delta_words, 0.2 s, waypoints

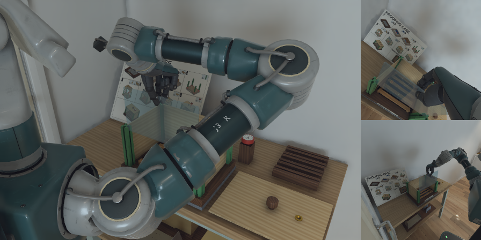R -63 358 752, 4 100 6, 51 -7 86, 0, tips 15 40 124, 24 54 125, 6 53 125, -10 43 56, -22 41 51. Base. Camera 662, -1 49 87, 100 1 0

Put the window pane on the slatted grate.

R left 1 down 52 cw 1t501517493i498492497m499491496r501499501l501499501 B500500500
